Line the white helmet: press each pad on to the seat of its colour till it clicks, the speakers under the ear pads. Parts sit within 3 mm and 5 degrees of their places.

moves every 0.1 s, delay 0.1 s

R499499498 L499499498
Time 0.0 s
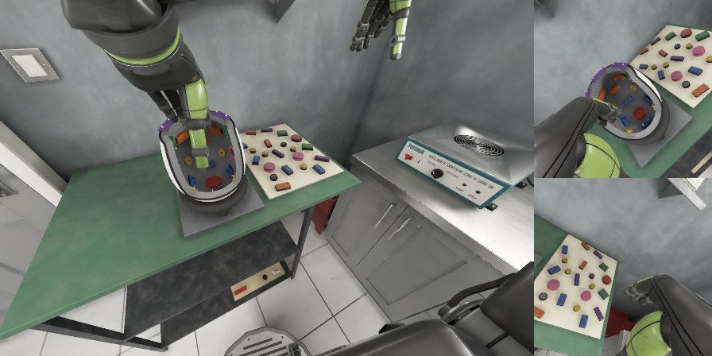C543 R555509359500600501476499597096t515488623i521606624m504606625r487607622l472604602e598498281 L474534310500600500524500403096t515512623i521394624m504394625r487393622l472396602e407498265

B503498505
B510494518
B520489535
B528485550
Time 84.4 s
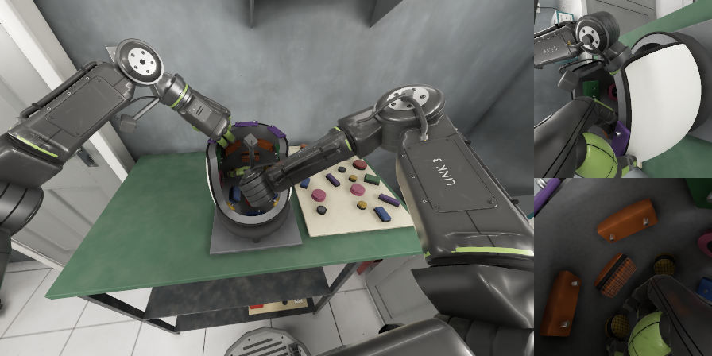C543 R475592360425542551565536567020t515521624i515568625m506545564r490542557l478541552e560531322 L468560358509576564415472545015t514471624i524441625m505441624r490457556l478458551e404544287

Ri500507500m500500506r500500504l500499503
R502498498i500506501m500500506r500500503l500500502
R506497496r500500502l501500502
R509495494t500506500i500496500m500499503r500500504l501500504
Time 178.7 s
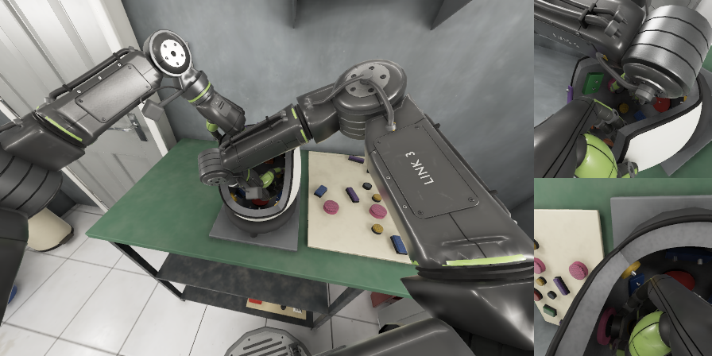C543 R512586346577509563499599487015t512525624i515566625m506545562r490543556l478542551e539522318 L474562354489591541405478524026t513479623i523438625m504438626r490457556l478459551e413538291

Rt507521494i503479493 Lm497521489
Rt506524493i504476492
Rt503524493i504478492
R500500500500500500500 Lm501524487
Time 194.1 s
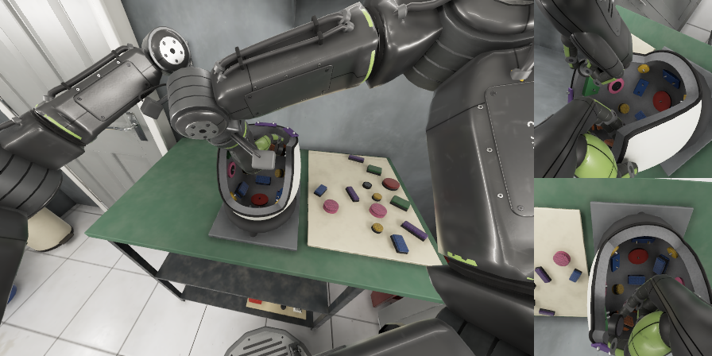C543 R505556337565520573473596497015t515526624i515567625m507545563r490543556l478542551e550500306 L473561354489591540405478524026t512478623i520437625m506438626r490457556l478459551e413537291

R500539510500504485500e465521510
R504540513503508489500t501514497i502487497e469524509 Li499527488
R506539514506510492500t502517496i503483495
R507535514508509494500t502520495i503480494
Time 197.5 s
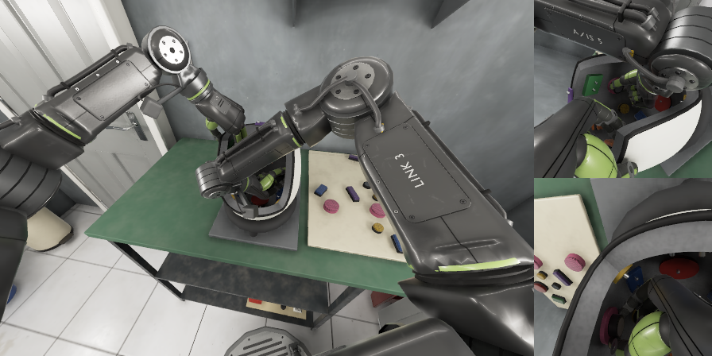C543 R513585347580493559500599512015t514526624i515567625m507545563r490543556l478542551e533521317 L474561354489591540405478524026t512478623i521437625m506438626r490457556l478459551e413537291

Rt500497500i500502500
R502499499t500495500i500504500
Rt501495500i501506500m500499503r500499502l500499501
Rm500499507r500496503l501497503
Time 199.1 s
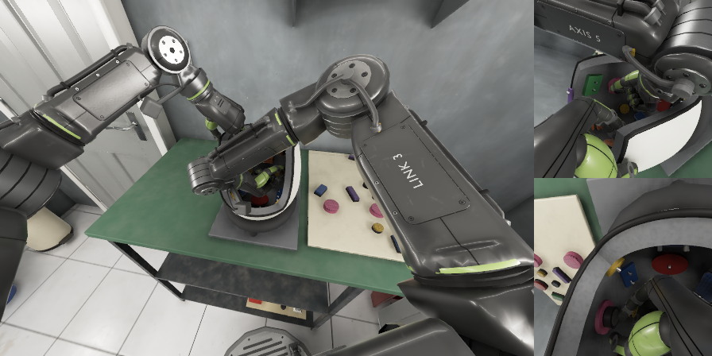C543 R509582347580493559500599512007t515530624i515562626m507543574r490540566l479539559e531520316 L473561354489591540405478523026t512479623i521437625m506438626r490457556l478459551e413537291

R502499499t501511497i502487496m500500498r500500498l500500498
R504499499t500501500i500501500m499500500r500500501l500500501
R505499499r500500501l500500501 L500501498
R506500499m500500501r500500501 L498500498
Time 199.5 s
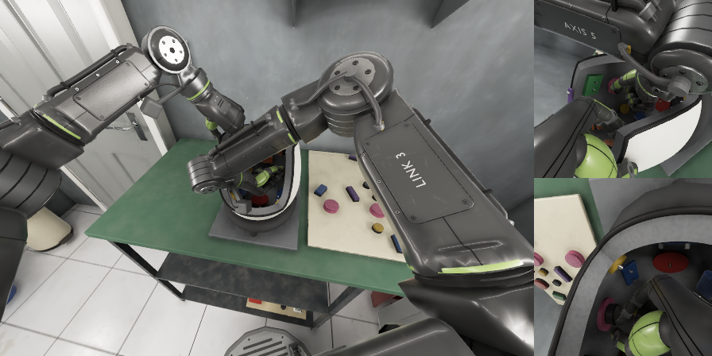C543 R510581347580493559500599512000t516537623i517553623m506543573r490540565l479539558e532520316 L473561354489591540405478523026t512479623i521437625m506438626r490457556l478459551e413537291

R508501499t500498501i499508502 L497499499
R510500498i499508502 L496499499
R511500498i499509502 L495498498t509447470i498528488m499528484
R513500498 L494498499
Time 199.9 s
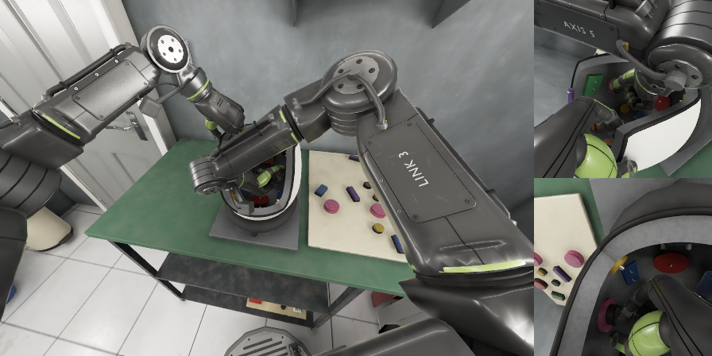C543 R511581346580493560499599513003t515532624i516557624m506543574r490540566l479539560e533519316 L473561354489591540405478524026t512476623i521435626m506435626r490457556l478459551e413537291

Ri498510503 L494498499
R513500499i498512504 Li492525490m500528484
Ri498514504 L494497498t509449472i489530486m500529483
Ri498515504
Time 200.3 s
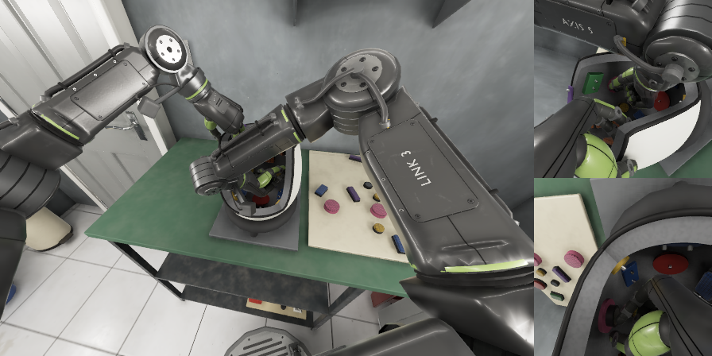C543 R511581346579494560498599513002t515532625i516556624m506543574r490540566l479539560e534519315 L473561354490591540405479524026t513475623i530434626m505435626r490457556l478459551e413537290

R513501500i498516503
R509500500500501499500t500497500i497520502 L498499499t510451473i493533485
R503499499500500500500i497522502 L503501498
R497499497498499502500i497522502 L506501498
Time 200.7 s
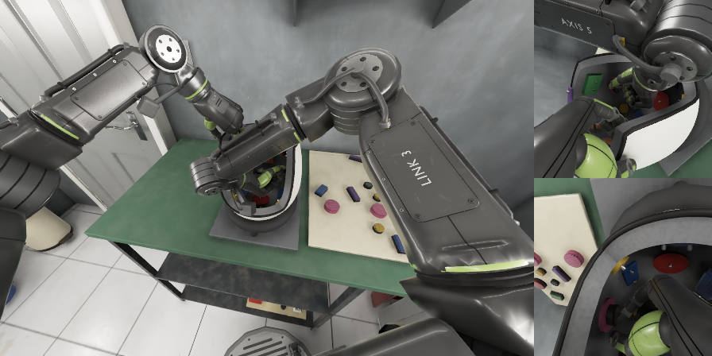C543 R511581346579493561498599513004t515532625i516558624m507543574r490540566l479539560e534519315 L473561354490591540405479525026t512474623i526433626m505434626r490457556l478459551e413537291

R492499497496499504500 L505501498
R491499494492497509500i501493500 Lt510447471i495528488m500526485
R493499491487495514500i502487499e522493502
R496497487484493519500i501487499
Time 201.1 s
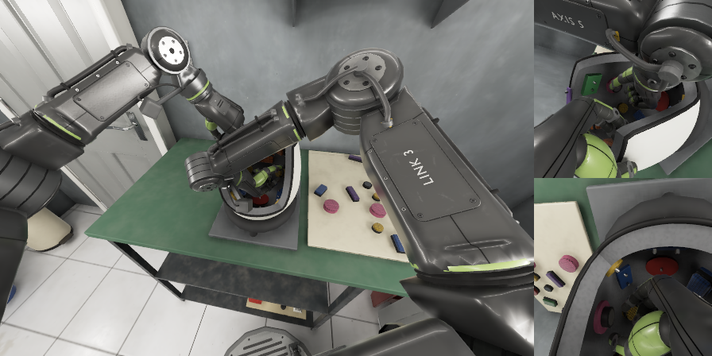C543 R507581345578504563491599506016t515529625i513578627m507543574r490540566l479539560e536519316 L473562354488591541406477524026t512477624i524436626m505437625r490457556l478459551e414537291

R497497484482492522500i501493499 Li498529487
R497496481481491524500
R497495479482491525500
R497493477482492526500 Lt508447471i495526489
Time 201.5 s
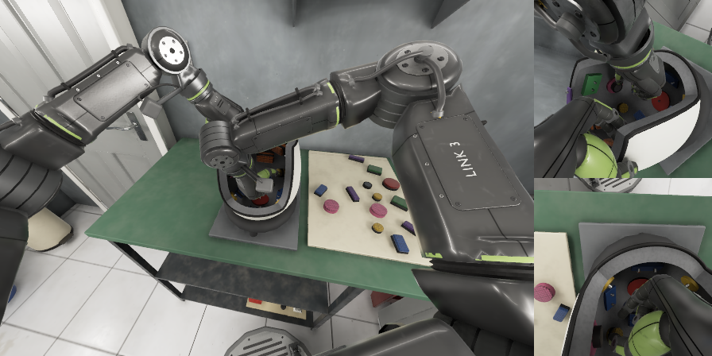C543 R504582338562543566461589478010t515529625i515566626m507543574r490540566l479539560e553517317 L473561354488591541406477524026t513478624i525436626m505437625r490457556l478459551e413537291

R498492475482493526500e551515498
R501492474482493527500e552518494
R505493473482494526500 Lt509447471i499528487m500526486
R511495473481496526500
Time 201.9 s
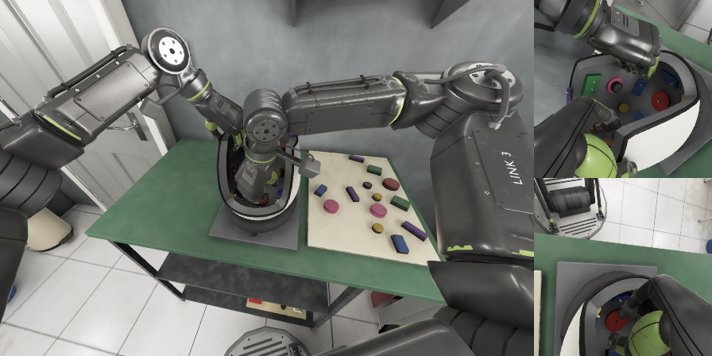C543 R502580328529579555435558451010t515529625i515565626m507543574r490540566l479539560e576523316 L473562354488591541406477524026t511477624i519436625m505437625r490457556l478459551e413538291

R518498474481499526500
R526503479483502522500t500488500i500511500 Lt507447471i497526489m500525486
R534509486487504518500t500481500i500518500
R537513494491506514500
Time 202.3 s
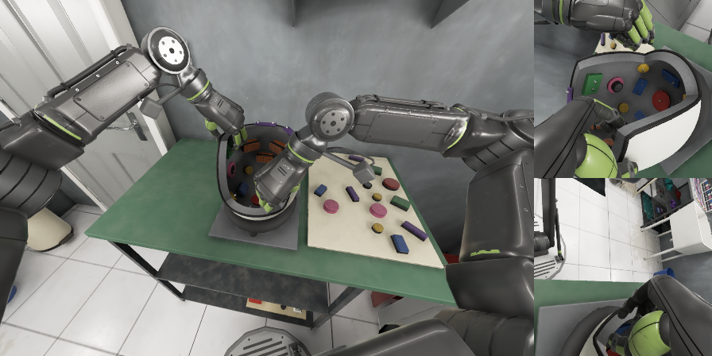C543 R507580316494595532423516439013t515527625i515567626m507543574r490540566l479539560e600538307 L473562354488591541405477523026t512478624i522436625m505437626r490457556l478459551e413538291

R537515502495508510500 Li501530487
R533516508499510507500
R529516511501511506500 Li500529487
R528517515503512506500 Lt506446471i497524490m499525486
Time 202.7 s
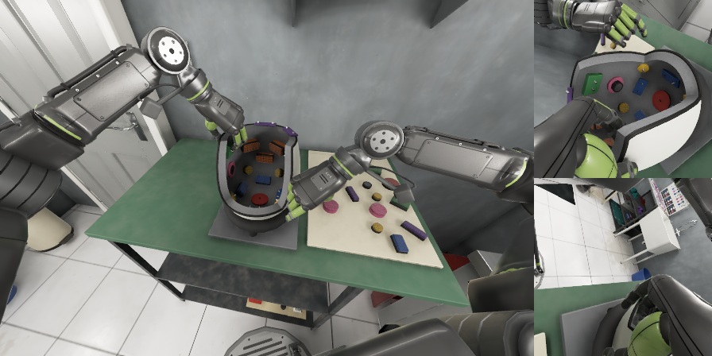C543 R522587317481595526415497448037t515511625i515583626m507543574r490540566l479539560e618548289 L473561355488591541405477523026t513478624i523437625m506437625r490457556l478459551e413538291

R530520520506515506500
R533522526511516506500 Lt505446471i495521491
R536524531517516506500 Li494520492m500523487
R536524532520515504500
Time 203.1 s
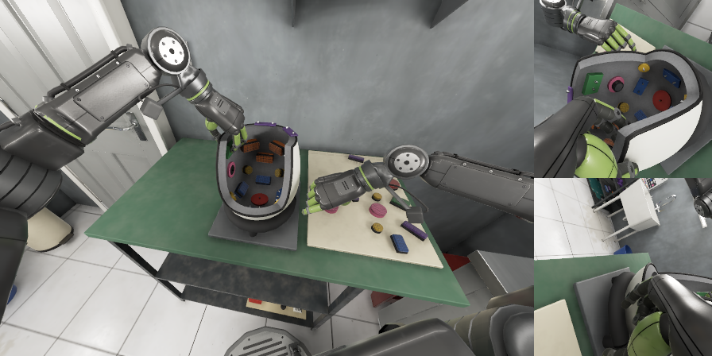C543 R536595327478589539406492466038t515510625i515583626m506543574r490540566l479539560e627552272 L473562354488591541405477523026t512479624i527438626m504438625r490457556l478459551e413538291

R533522529522513501500 Lt506446471i495523491
R528519524521510499500 Li494522491m498525486
R523516519519507497500e502503489 Le501501501
R516514512513504497500
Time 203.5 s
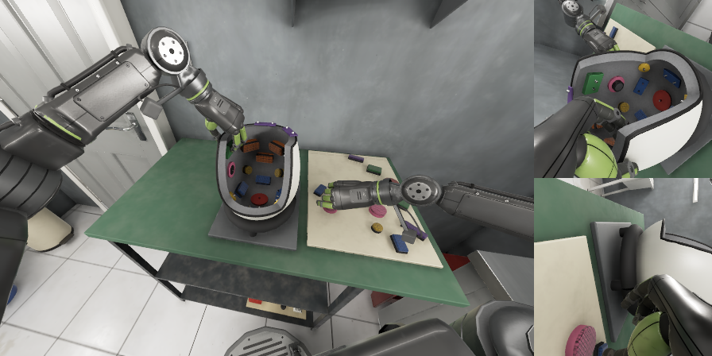C543 R550605341485572568402496483038t515510625i515583626m506543574r490540566l479539560e630552260 L473561355488591541405477523026t513478624i526437626m507438625r490457556l478459551e412538291

R506512505506501499500 Li495523490
R501511500
R500504499 Li496525489m500524486
Li498526489
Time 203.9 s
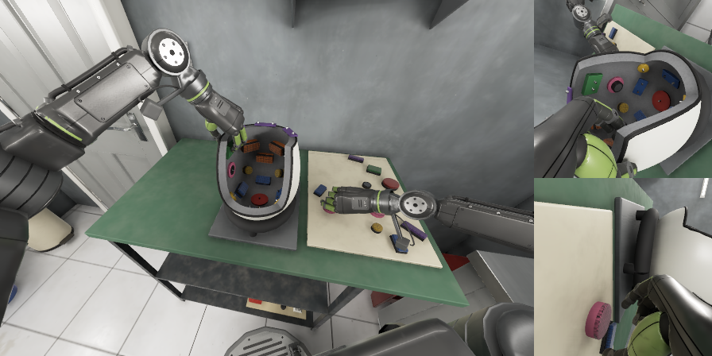C543 R555611345489563577401500486038t515510625i515583626m506543574r490540566l479539560e630553259 L473562354488591540405477523026t511478624i522437626m505437625r490457556l478459551e412538291

Lt507446471i499527488m501524487
Li501529486m503522488
Li500528487
Lt507446471i497525489m504521489
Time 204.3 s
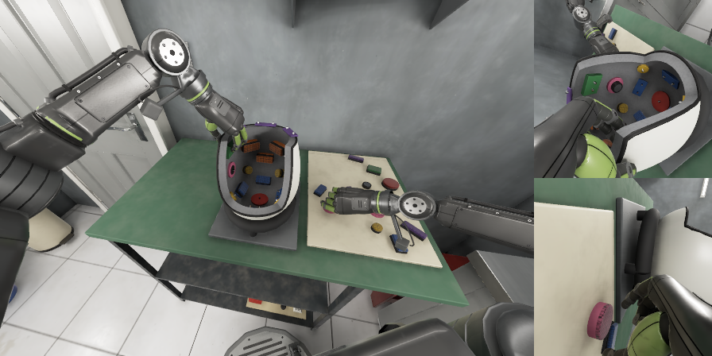C543 R555611345489563577401500486038t515510625i515583626m506543574r490540566l479539560e630553259 L473562354488591540405477523026t510478624i523437626m501438625r490457556l478459551e413538292

R498499499 Lm506517492
Lt506446471i498526488m505520491
Li500528487m500524487
Li498527488
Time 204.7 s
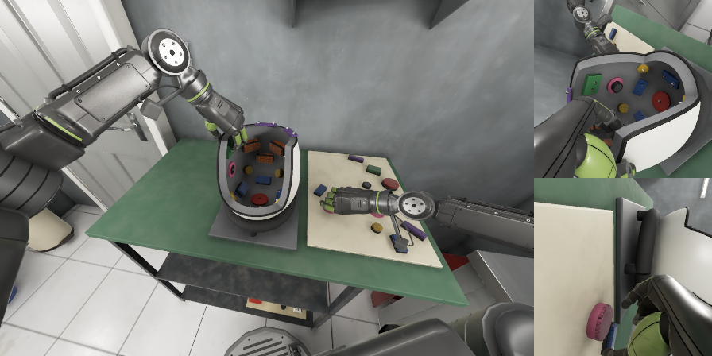C543 R555611345489563577401500486038t515510625i515583626m507543574r490540566l479539560e630553260 L473562354488591540405477523026t509478624i521437625m504437625r490457556l478459551e413538292

Li495522491m499525486
R499499499
R499504499 Lt505445471i494520492
R499509498
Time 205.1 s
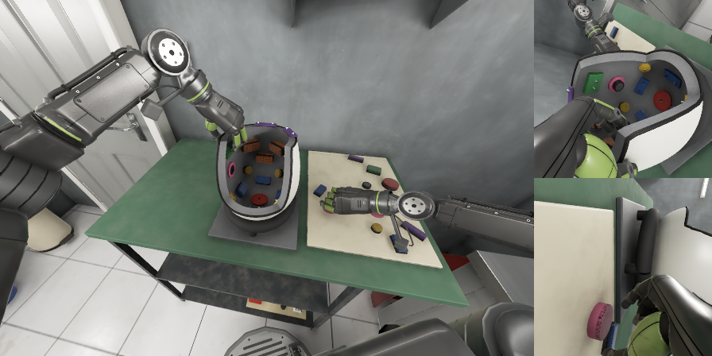C543 R555611345489563577401500486038t515510625i515583626m506543574r490540566l479539560e630553260 L473562355488591541405478522026t511479624i527438625m505438625r490457556l478459551e412538291

R500511498 Lm500524487
R500510499t500501500 Li494522491
R500508499t500508500i500494500m500500499r500500499l500500499
R500505499t500505500i500496500m499500500r500500499l500500499
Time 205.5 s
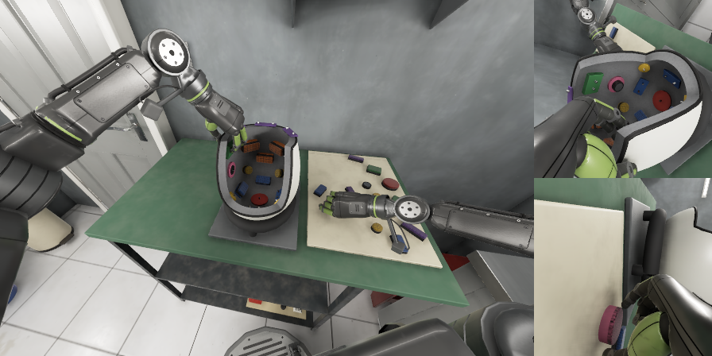C543 R554616345489563577401500486038t515510625i515583626m506543574r490540566l479539560e629553262 L473562355488591541405477523026t511478624i526437626m506437625r490457556l478459551e412538291

R499502499t500504500i500496500r499500500l501500500
Rt500503500i499495500m500500501r500500501l500500501
hold
Rt500501500i500497500
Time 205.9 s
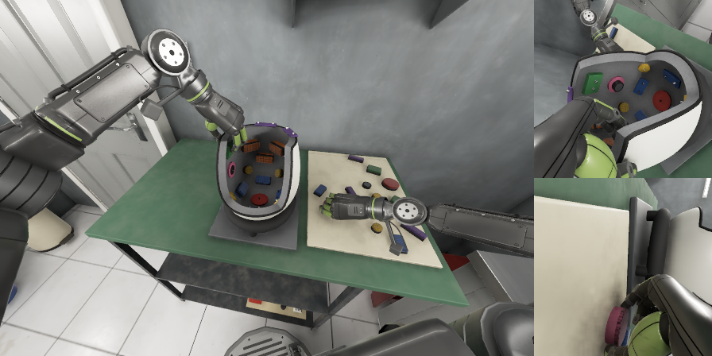C543 R554617345489563577401500486030t515515625i515578626m506543574r490540566l479539560e629554262 L473562355488591541405477523026t511478624i525437626m506437625r490457556l478459551e412538291

Rt502523495i503477495m500500498r500500498l500500498
Rt504542486i506460485m500500497r500500497l501500497
Rt505544483i506458482m500500497
R500498499t504539487i506461486m500500497r500500497l501501497
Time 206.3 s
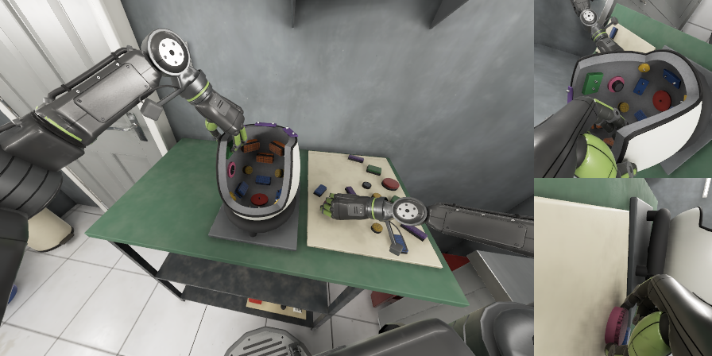C543 R554617345489563577401500486026t515518624i515576626m506543573r490540565l479539558e629554262 L473562355488591541405477523026t511478624i525437626m506437625r490457556l478459551e412538291

R500495499t503532491i504468490m500500497r500500497
R500492499t501525494i504474493m500500497r500500497l501500498
R499487499t500518496i504481496m500500497r500500497l500500498
R499485499t500514498i502485498m500500497r500500497l500500498
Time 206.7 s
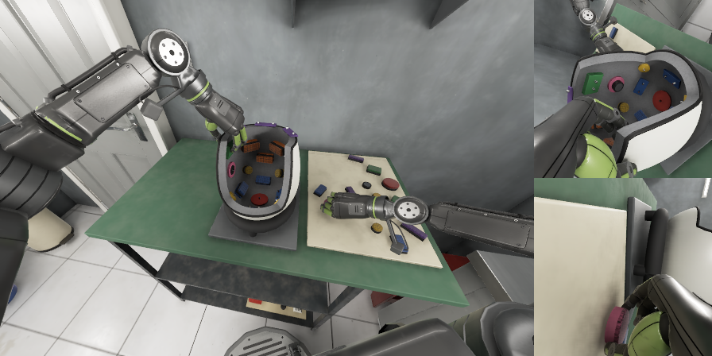C543 R555616345489563577401500486026t515518624i515576625m506543569r490540561l479540555e629553262 L473562355488591541405477523026t511478624i525437626m506437625r490457556l478459551e412538291

R500489499t499510498i501489498m500500497l500500498
Rt500508499i501491499m500500497r500501497l500501498
Rt500507499i501492499m500501498r500501499
Rt501512498i501488498r499501499
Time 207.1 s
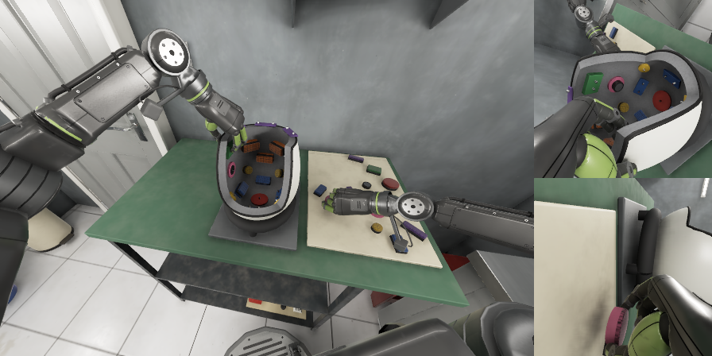C543 R555612345489563577401500486028t514517624i515576626m506543565r490540558l479540553e630553260 L473562355488591541405477523026t511478624i525437626m506437625r490457556l478459551e412538291

R499498498t501519497i501482497r499502500l500501500
R496490496499500501500t502524495i502477494r499501499
R492481493496498502500t502524495i503476494m500501499r500501499l500501499
R482476486490495504500t502522496i503478495r500501499
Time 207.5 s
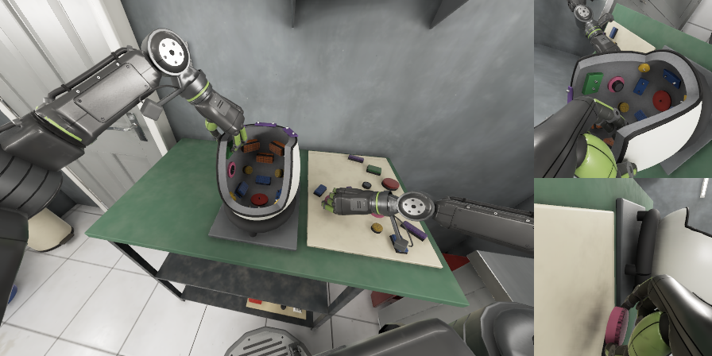C543 R554610345489564576401499486027t514517624i515576626m506544564r490542557l478541552e630553259 L473562355488591541405477523026t511478624i525437626m506437625r490457556l478459551e412538291

R471475479485491505500t501520496i502480495r500501499
R463473473482487503500i502480496m500500499r500501499
R460471469482484501500t502518496i502482496 Lt506446470
R460471467484483499500t501518497i502483497
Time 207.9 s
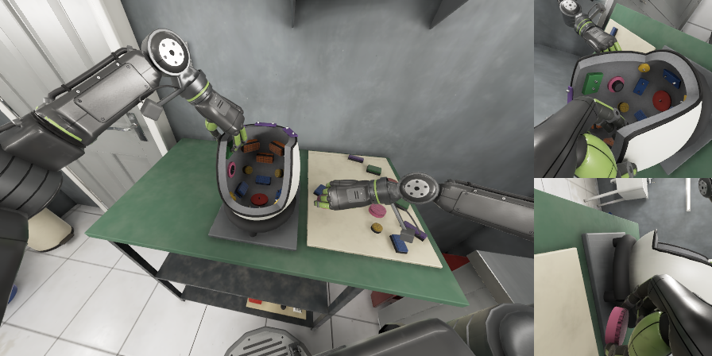C543 R542600336477577559404490475028t514517624i515575625m506545563r490543556l478542551e629553263 L473562355488591541405477523026t511478624i525437626m506437625r490457556l478459551e412538291

R463472469487482497500t501517497
R468475472491482496500
R471478476494483494500
R470479478497483492500
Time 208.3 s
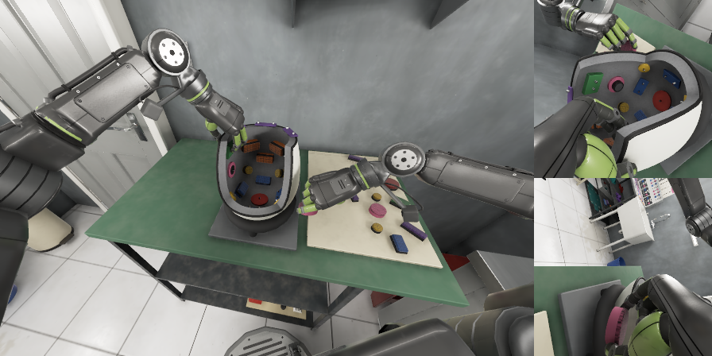C543 R526589321468588535413487452028t515517624i515576626m506545563r490543556l478542551e624551278 L473562355488591541405478523026t511478624i525437626m506437625r490457556l478459551e412538291

R468479480501483491500e470483544
R467481486506482488500
R466483494511482485500
R468487505516485481500
